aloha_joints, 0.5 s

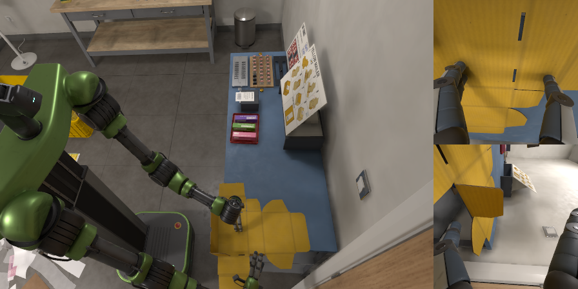R joints 18 34 34 -127 67 69, 689 -186 874, 37 93 -4, -11 8 99, 126, tips 0 -85 139, 12 102 129, -12 102 129. L joints -28 27 60 -38 -100 -62, 591 30 817, 13 -1 -99, 0 100 -1, 126, tips 0 76 145, 12 -74 146, -12 -75 146. Torso joints 667. Base. Camera 620 -424 2155, -10 54 -83, 100 4 -9
[-0.493, 0.477, 1.048, -0.663, -1.748, -1.079, 1.00, 0.000, 0.076, 0.145, 0.012, -0.074, 0.146, -0.012, -0.075, 0.146, 0.309, 0.588, 0.593, -2.223, 1.176, 1.206, 1.00, 0.000, -0.085, 0.139, 0.012, 0.102, 0.129, -0.012, 0.102, 0.129, 0.667, 0.000, 0.000, 0.000]

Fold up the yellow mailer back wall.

[-0.502, 0.482, 1.010, -0.686, -1.739, -1.065, 0.94, 0.000, 0.074, 0.146, 0.012, -0.057, 0.151, -0.012, -0.074, 0.147, 0.231, 0.541, 0.645, -2.203, 1.120, 1.228, 1.00, 0.000, -0.085, 0.139, 0.012, 0.104, 0.128, -0.012, 0.104, 0.128, 0.667, 0.000, 0.000, 0.000]
